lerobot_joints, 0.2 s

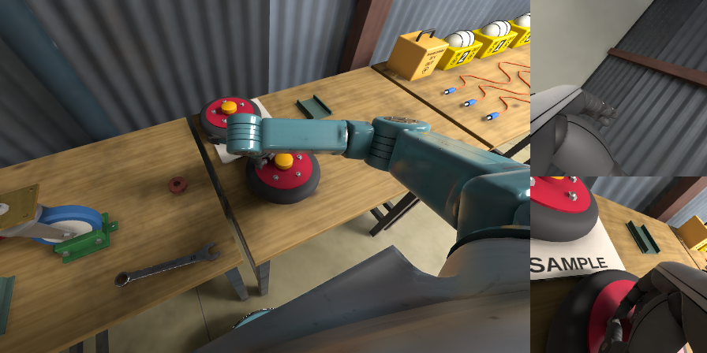R joints 63 31 -73 104 29 -113 115, 495 -202 54, 0 0 -100, 56 -83 0, 2, tips 19 34 106, 18 59 108, 6 44 72. L joints 32 99 20 133 34 -80 145, 434 438 631, 100 -9 2, -8 -96 -26, 96, tips 15 12 123, 21 -106 124, 4 -106 125. Torso joints 309. Base. Head -25 54. Camera 134 -31 535, 53 -25 -81, -42 -91 0
{"right_j1.pos": 63.0, "right_j2.pos": 31.0, "right_j3.pos": -73.3, "right_j4.pos": 103.9, "right_j5.pos": 28.5, "right_j6.pos": -113.3, "right_j7.pos": 115.4, "right_grip.pos": 2, "right_thumb_x.pos": 18.6, "right_thumb_y.pos": 34.2, "right_thumb_z.pos": 106.3, "right_index_x.pos": 18.2, "right_index_y.pos": 58.5, "right_index_z.pos": 108.0, "right_middle_x.pos": 6.5, "right_middle_y.pos": 43.6, "right_middle_z.pos": 71.8, "left_j1.pos": 32.5, "left_j2.pos": 99.0, "left_j3.pos": 20.2, "left_j4.pos": 133.0, "left_j5.pos": 34.1, "left_j6.pos": -79.6, "left_j7.pos": 144.9, "left_grip.pos": 100, "left_thumb_x.pos": 15.1, "left_thumb_y.pos": 11.9, "left_thumb_z.pos": 123.1, "left_index_x.pos": 21.2, "left_index_y.pos": -105.6, "left_index_z.pos": 124.3, "left_middle_x.pos": 4.1, "left_middle_y.pos": -106.2, "left_middle_z.pos": 125.3, "t1.pos": 308.9, "forward.pos": 0.0, "left.pos": 0.0, "turn_left.pos": 0.0, "pan.pos": -25.1, "tilt.pos": 53.9}

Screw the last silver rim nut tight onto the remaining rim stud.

{"right_j1.pos": 64.6, "right_j2.pos": 38.4, "right_j3.pos": -77.5, "right_j4.pos": 111.1, "right_j5.pos": 27.7, "right_j6.pos": -100.3, "right_j7.pos": 102.1, "right_grip.pos": 6, "right_thumb_x.pos": 17.6, "right_thumb_y.pos": 31.2, "right_thumb_z.pos": 106.3, "right_index_x.pos": 18.2, "right_index_y.pos": 61.5, "right_index_z.pos": 108.0, "right_middle_x.pos": 6.5, "right_middle_y.pos": 43.7, "right_middle_z.pos": 72.3, "left_j1.pos": 32.5, "left_j2.pos": 99.0, "left_j3.pos": 20.2, "left_j4.pos": 133.0, "left_j5.pos": 34.1, "left_j6.pos": -79.7, "left_j7.pos": 145.0, "left_grip.pos": 100, "left_thumb_x.pos": 15.1, "left_thumb_y.pos": 11.9, "left_thumb_z.pos": 123.1, "left_index_x.pos": 21.2, "left_index_y.pos": -105.6, "left_index_z.pos": 124.3, "left_middle_x.pos": 4.1, "left_middle_y.pos": -106.1, "left_middle_z.pos": 125.3, "t1.pos": 309.0, "forward.pos": 0.0, "left.pos": 0.0, "turn_left.pos": 0.0, "pan.pos": -25.1, "tilt.pos": 53.9}
